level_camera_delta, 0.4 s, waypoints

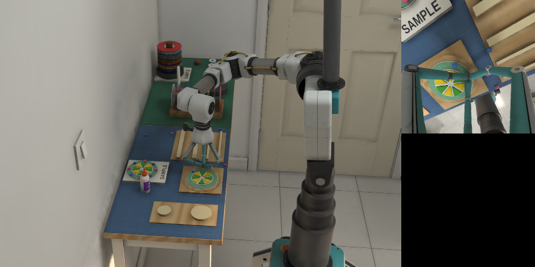R 10 1330 1730, 0 100 0, 90 -1 43, 5, tips 0 -7 165, 7 6 167, -10 5 167. Base. Camera 2099, 0 56 83, 100 0 0

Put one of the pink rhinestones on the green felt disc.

R501515498500501501515t500517488i475484480m529488478 B500500500
